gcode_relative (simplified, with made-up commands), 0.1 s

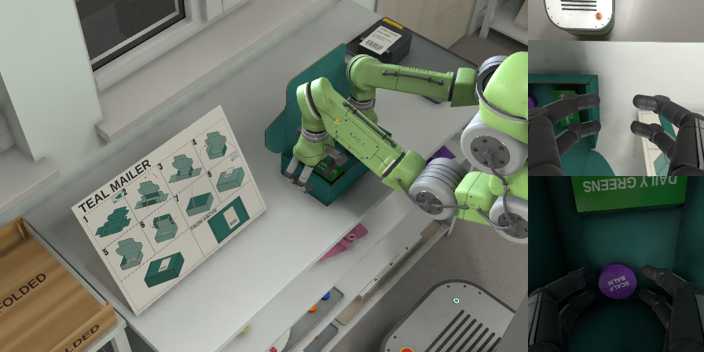R 510 7 27, 0 0 -100, 100 -1 0, 61, tips 19 -35 146, 18 41 147, -18 40 147, -18 -37 146. L 452 252 139, 0 0 -100, 0 100 0, 37, tips 18 27 131, 18 -26 131, -18 -26 131, -18 27 131. Base. Camera -204 1071 1370, 46 -46 -76, -71 -70 0

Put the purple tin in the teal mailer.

T1 G91 G1 X-0.1 Y-0.2 Z20.4 A0.0 B0.0 C0.0 S56.7
T1 M100 (index) 0.0 -2.0 0.0
T1 M100 (middle) 0.0 -1.1 -0.1
T2 G91 G1 X0.0 Y0.0 Z0.0 A0.0 B0.0 C0.0 S37.2
